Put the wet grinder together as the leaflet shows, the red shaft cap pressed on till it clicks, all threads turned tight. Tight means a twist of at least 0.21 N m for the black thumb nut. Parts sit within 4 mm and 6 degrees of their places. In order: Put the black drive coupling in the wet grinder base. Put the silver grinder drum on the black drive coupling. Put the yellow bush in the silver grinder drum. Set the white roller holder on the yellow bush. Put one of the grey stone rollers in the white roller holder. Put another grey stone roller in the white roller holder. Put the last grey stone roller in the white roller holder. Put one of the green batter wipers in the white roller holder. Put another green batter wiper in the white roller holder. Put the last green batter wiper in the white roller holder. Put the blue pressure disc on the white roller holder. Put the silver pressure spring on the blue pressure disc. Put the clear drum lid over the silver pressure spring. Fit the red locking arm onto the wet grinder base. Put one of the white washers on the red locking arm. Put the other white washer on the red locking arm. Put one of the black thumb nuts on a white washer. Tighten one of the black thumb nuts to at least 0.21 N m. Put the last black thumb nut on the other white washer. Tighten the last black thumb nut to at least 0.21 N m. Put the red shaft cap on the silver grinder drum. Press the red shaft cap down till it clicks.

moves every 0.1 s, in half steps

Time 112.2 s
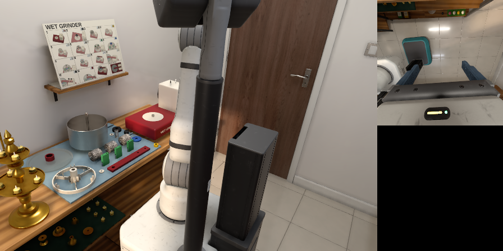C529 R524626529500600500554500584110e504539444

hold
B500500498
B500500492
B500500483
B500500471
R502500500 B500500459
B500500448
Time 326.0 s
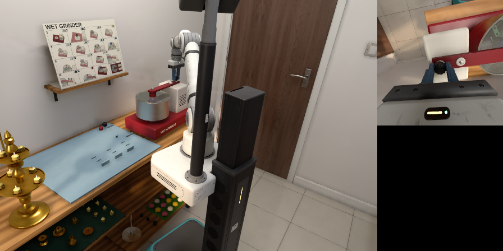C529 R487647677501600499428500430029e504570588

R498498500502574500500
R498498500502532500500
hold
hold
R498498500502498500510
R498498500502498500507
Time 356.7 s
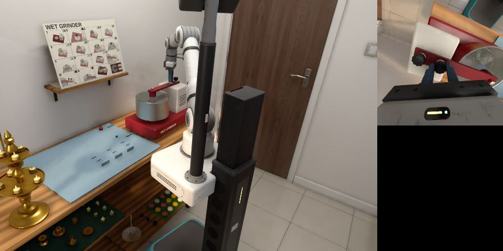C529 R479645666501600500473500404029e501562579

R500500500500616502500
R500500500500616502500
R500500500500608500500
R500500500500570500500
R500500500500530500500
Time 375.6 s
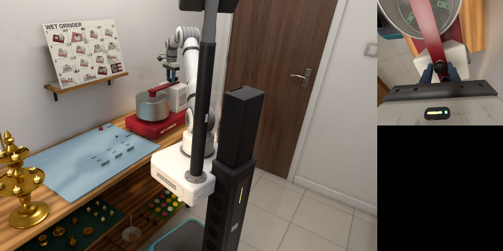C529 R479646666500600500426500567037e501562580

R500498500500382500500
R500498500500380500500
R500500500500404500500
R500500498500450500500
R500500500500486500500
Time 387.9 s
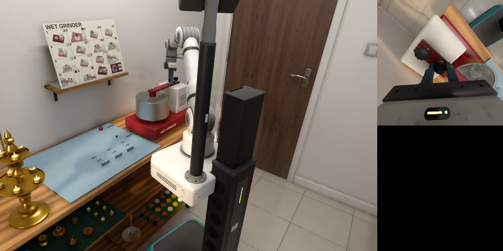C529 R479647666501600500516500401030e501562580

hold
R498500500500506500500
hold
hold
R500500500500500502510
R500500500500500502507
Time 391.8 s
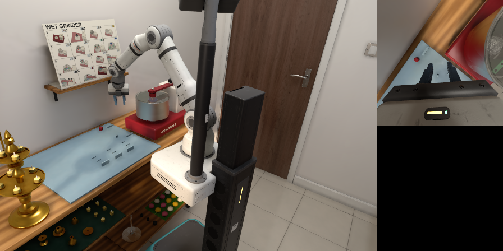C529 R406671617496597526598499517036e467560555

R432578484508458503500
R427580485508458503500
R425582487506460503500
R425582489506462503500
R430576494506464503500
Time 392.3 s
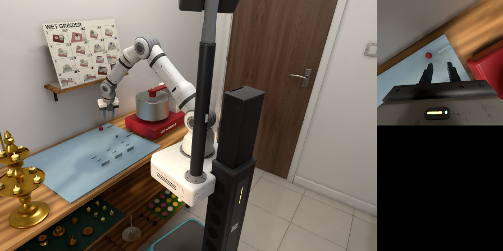C529 R388692613485595528586499550036e454573559

R444560494504470503500
R460542497502480502500
R478522498502490502500
R492506499
hold
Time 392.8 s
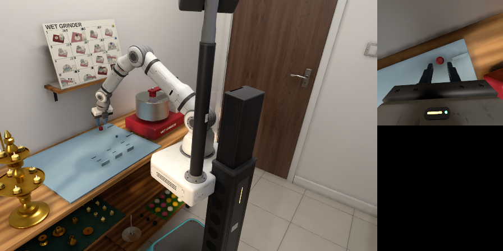C529 R379702612479594527577499564036e447582560

hold
hold
R497512504
R495524507
R492536511
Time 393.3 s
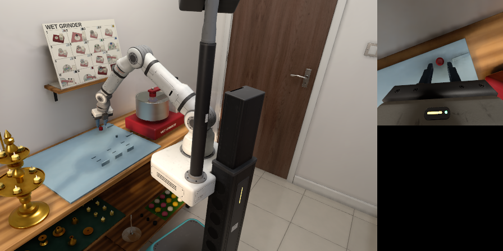C529 R378705613479594527577499563036e446583561

R490536510500500502500
R494532509
R495524507
R497514506
hold
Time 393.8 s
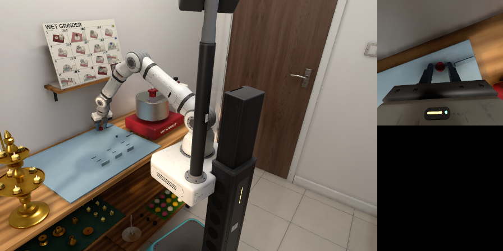C529 R377711615478594526577500564036e444589564

hold
R500498498500500500464
hold
R500500500
hold
hold
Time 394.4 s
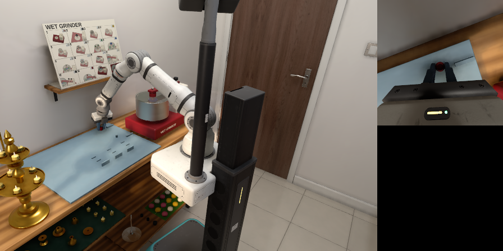C529 R377711615478594527577500564023e444589564

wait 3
R504478499
R511454498
R534432494502498500500
R559428490502498502500
R574422495502498502500
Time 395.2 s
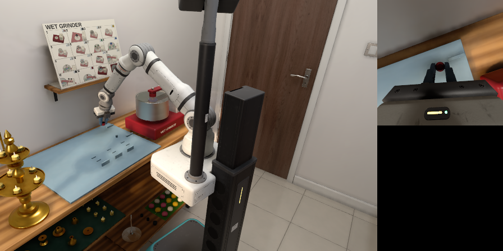C529 R383700614477594527577500564023e450579561

R575416503
R571412510
R570412516
R570410520
R570410520
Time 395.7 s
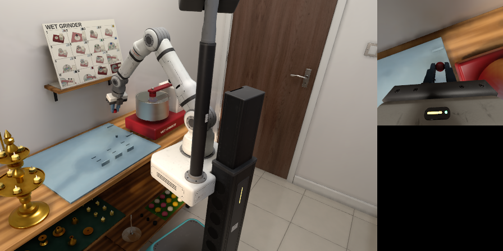C529 R401678617477593527576500565023e468561557

R569412522498500498500
R571414524
R575416525
R579420524
R583424525
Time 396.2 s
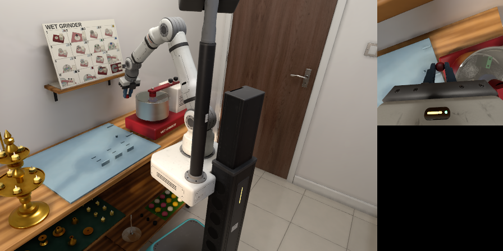C529 R420657623477594527576500565023e485549551

R587430525
R591438526498502498500
R595446525
R596460523
R592474522
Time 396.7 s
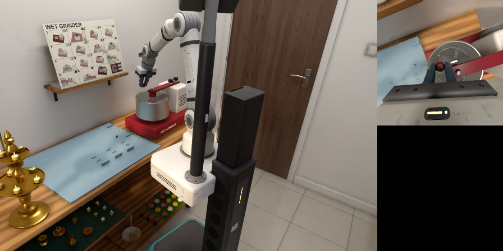C529 R442642629478594526577500564023e499543544

R574490517
R551498513
R525502506
hold
hold
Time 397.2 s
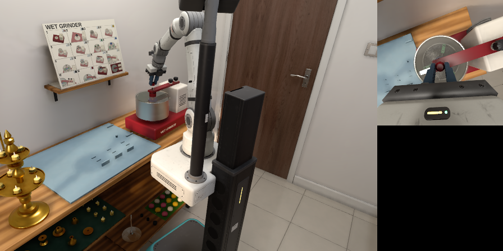C529 R454641632478594526577500564023e503541543

hold
R500510500
R500522500
R500526500
R500522500
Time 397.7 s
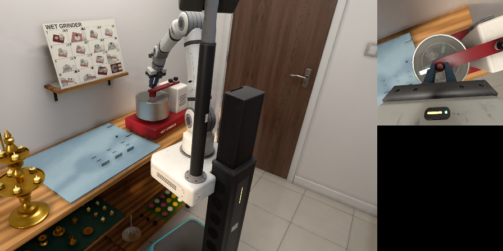C529 R454645632478594526577500564023e503542545

R500518500
R502518498
R500514500
hold
hold
R500504500500500500510
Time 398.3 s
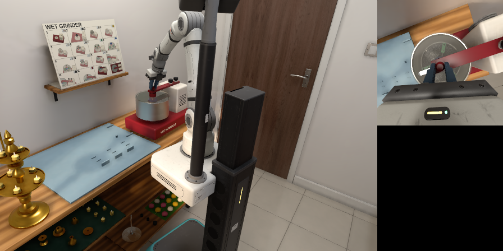C529 R454647632478594526577500564023e502543546

hold
hold
hold
R500496500493500495500
R500490500484500487500
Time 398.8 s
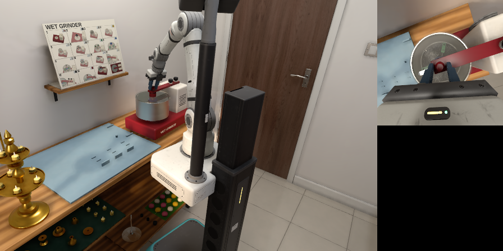C529 R454647631479594525577500564033e502543546

R500486502477500480500
R500482500474500477500
R500482498472500477500
R502482500473500479500
R500488500480500484500
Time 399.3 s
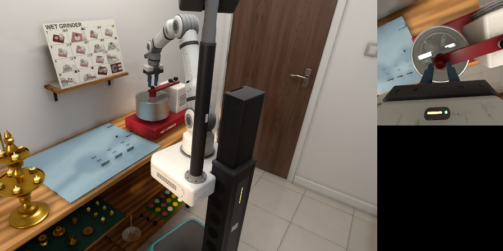C529 R454643632497600504577500564033e496547555

hold
R500498498
hold
R500500500500502500467
R500500500
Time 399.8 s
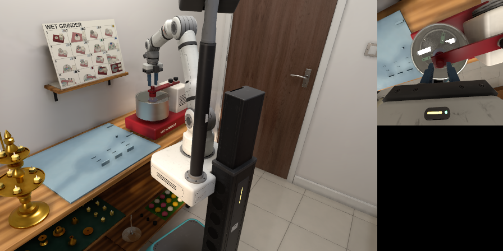C529 R454643632500600500577500564033e495548556

R500500500500500500500
hold
hold
hold
hold
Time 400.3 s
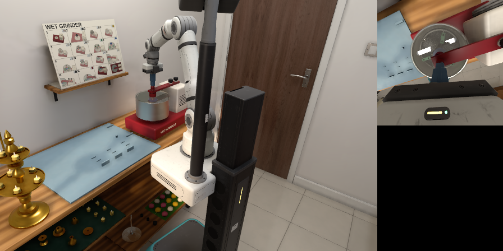C529 R454643632500600500577500564000e495548557

hold
R500502500
R500508500
R500514500
R500516500
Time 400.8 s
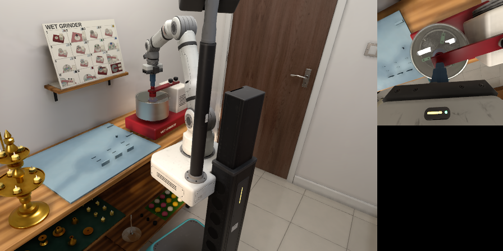C529 R454643632500600500577500564000e495548557

R500520498
R500526500
R500530500
R500534500
hold
R500536500
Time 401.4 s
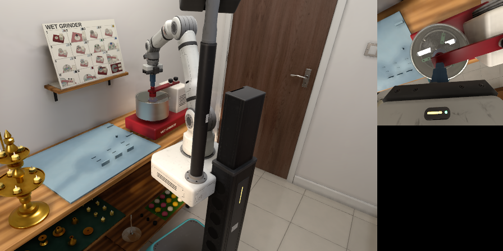C529 R454644632500600501577500564000e495549557

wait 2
R500526500
R500516500
R500506500
R500496500498500500532
R500496500500500500500
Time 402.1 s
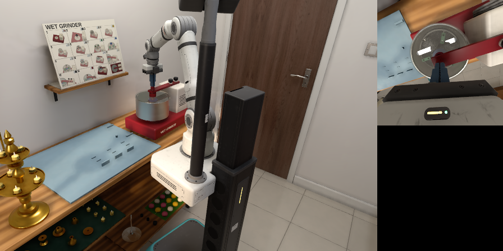C529 R454643632500600499577500564006e495549557

hold
R500498498
hold
hold
R500502500
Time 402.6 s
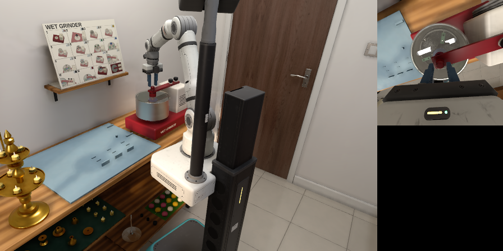C529 R454643632500600500577500564032e495548556

R500512500
R502522500
R502524500
R500520500
R500512500
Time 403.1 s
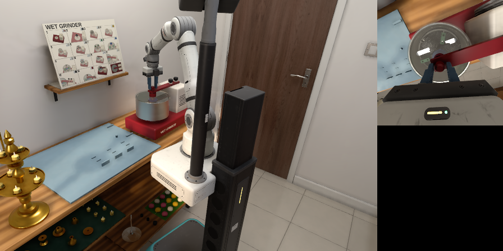C529 R454648632500600500577500564032e494549558

hold
hold
R500500500500500500468
hold
hold
hold
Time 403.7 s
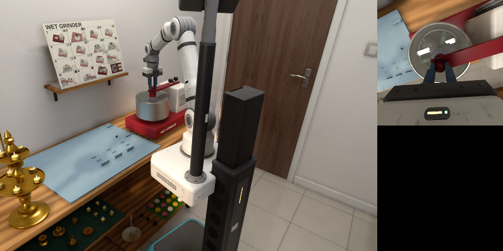C529 R454648632500600500577500564023e494549558

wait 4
R502498500
R502496500
hold
hold
R502496500500500500510
R502494500500500500509
R500496500
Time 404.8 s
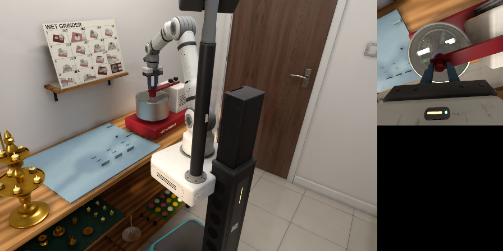C529 R454647632500600500577500563032e494549558

hold
hold
hold
hold
R500474498500500500503
R505446497500500500512
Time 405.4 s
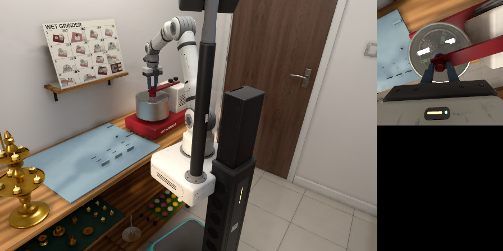C529 R454646632501600500577500564032e494549558

R516426489
R532428477500500500523
R553432463
R570438449500500500509
R579444445
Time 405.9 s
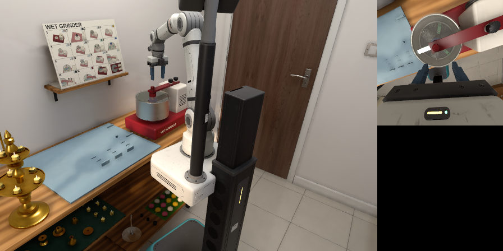C529 R464629625500600500577500564061e503542545

R572452448
R555462461
R539470472
R521484485
R507494495
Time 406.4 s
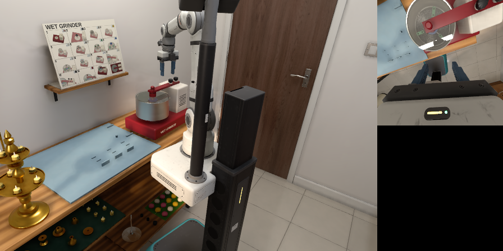C529 R476620616500600500577500564061e511538532

hold
hold
hold
hold
hold
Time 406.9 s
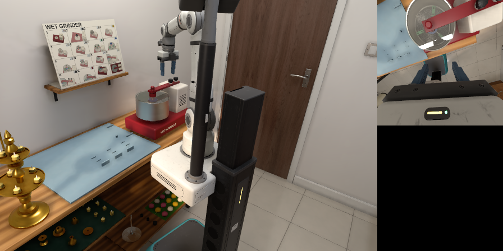C529 R476620616500600500577500564061e510538532

hold
hold
hold
hold
hold
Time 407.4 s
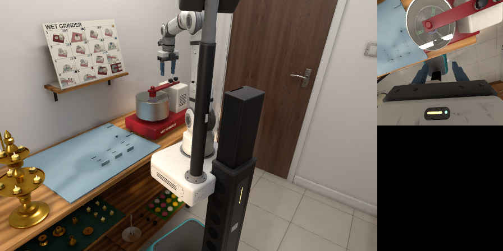C529 R476620616500600500577500564061e510538532

done
